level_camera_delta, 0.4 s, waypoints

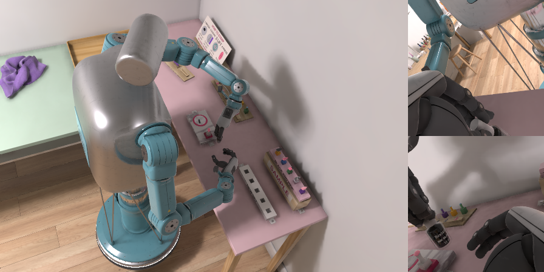R 188 1360 906, -48 38 79, 85 0 52, 43, tips 15 18 124, 24 76 126, 7 75 125. L 183 1283 965, -3 100 -6, 41 7 91, 7, tips 16 -36 124, 24 -58 125, 6 -59 125. Base. Camera 2213, 7 80 59, 100 -9 0

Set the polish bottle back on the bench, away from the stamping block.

R500500500500500500499t500500500i500501500m500500500 L553489526500437500493t501486495i499507498m500507497 B500500500
